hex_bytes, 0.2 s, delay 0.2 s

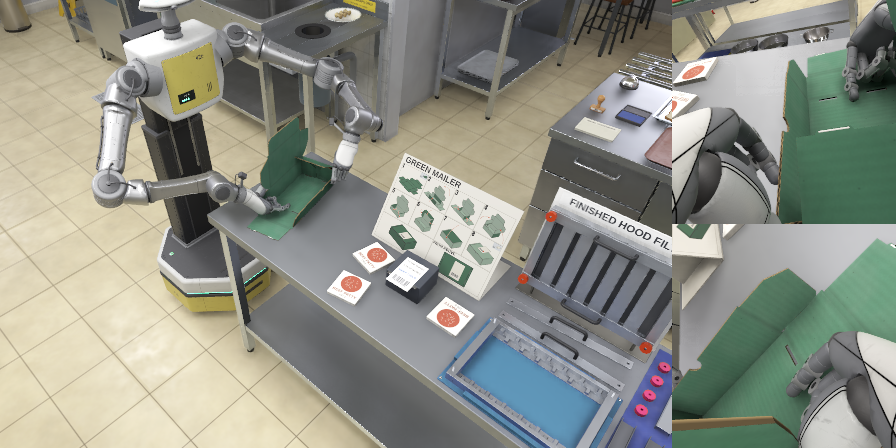R -206 1200 1449, 59 21 78, 52 65 -56, 59, tips 10 -2 134, 15 100 135, 7 47 80, -11 44 72. L -13 1189 1532, -25 96 11, 16 -7 98, 24, tips 15 -22 122, 17 -78 123, 7 -47 80, -11 -44 71. Base. Camera 1245, 0 68 73, 100 1 0

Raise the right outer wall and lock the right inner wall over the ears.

8008008008008008004B580080080080080080080080080080B7FA7F480A7E9800800800800DFF8077F4808800800800800800800800800800800800800
